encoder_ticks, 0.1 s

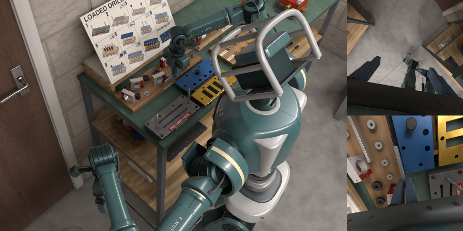R joints 100 48 -114 99 -87 72 -31, 473 -245 81, 1 0 -100, -99 16 -1, 5. L joints 132 94 -121 129 -85 100 -121, 302 382 186, 0 0 -100, 39 -92 0, 110. Torso joints 435. Base. Camera -129 747 1286, 31 -52 -79, -83 -56 4
3183,2597,747,3179,1063,2865,1690,5,3552,3122,669,3517,1075,3189,672,110,435,0,0,2048

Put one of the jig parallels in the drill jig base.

3198,2557,751,3241,1062,2870,1789,0,3554,3121,671,3517,1079,3192,673,110,434,0,0,2048
